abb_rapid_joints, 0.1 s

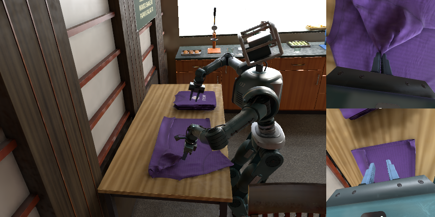R joints 99 73 -104 125 -103 75 -37, 414 -296 983, 26 0 -97, -97 -2 -26, 33. L joints 78 49 -109 113 51 -63 78, 443 198 835, 32 0 -95, 0 -100 0, 4. Torso joints 426. Base. Camera 296 1410 1811, 18 -87 -46, -98 -16 -7
T_ROB_R: MoveAbsJ [99.1,72.7,-103.8,124.8,-102.7,75.1,-36.9], vmax, fine, tool0;
T_ROB_R: g_MoveTo 32.7;
T_ROB_L: MoveAbsJ [78.4,48.7,-109.2,113.3,50.8,-63.0,78.2], vmax, fine, tool0;
T_ROB_L: g_MoveTo 4.2;
Set_torso [426.3];
Set_base [0.0,0.0,0.0];

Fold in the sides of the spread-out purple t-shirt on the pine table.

T_ROB_L: MoveAbsJ [78.9,49.1,-110.7,114.6,50.7,-62.8,79.3], vmax, fine, tool0;
T_ROB_L: g_MoveTo 0.0;
Set_base [-0.1,0.0,0.0];
